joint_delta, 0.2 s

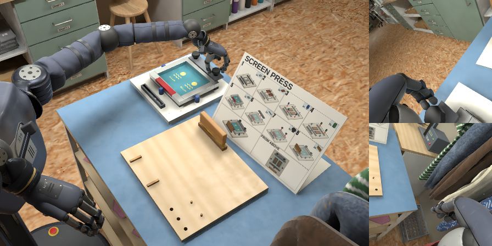R joints 121 58 -67 132 -80 105 -106, 361 -200 1200, 0 0 -100, 100 0 0, 96, tips 15 -12 123, 21 106 124, 4 106 125, -13 107 122, -28 104 102. L joints 82 68 -81 51 83 -53 5, 601 660 948, 0 0 -100, -93 -37 0, 37, tips 16 -21 125, 24 -73 126, 6 -73 125, -10 -41 57, -22 -41 52. Torso joints 661. Base. Camera 659 -585 1933, -10 68 -72, 99 15 0

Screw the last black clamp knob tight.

R500500500500499500499500t500500500 L518492465554333450820504t500502500i500497500m500498500r500501504l500501503 B500500500
